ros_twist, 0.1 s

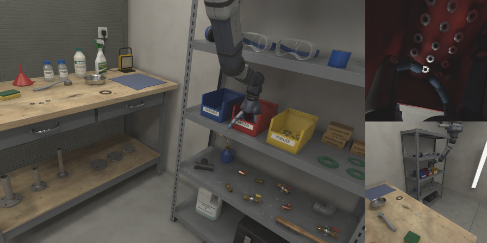R 298 -330 23, 5 -6 -100, -95 -31 -3, 23, tips 0 -20 132, 115 0 129, 0 20 132, -113 0 130. Base. Camera -772 178 537, 90 -14 -42, -11 -99 9

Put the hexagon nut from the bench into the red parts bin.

twist: {linear: {x: 0.007, y: -0.017, z: 0.053}, angular: {x: -0.33, y: -0.31, z: -0.08}}
gripper: {position: 0.024}
thumb: {thumb_x: 0.000, thumb_y: 0.000, thumb_z: 0.000}
index: {index_x: 0.000, index_y: 0.000, index_z: 0.000}
middle: {middle_x: 0.000, middle_y: 0.000, middle_z: 0.000}
ring: {ring_x: 0.000, ring_y: 0.000, ring_z: 0.000}
cmd_vel: {linear: {x: 0.000, y: 0.000}, angular: {z: 0.00}}
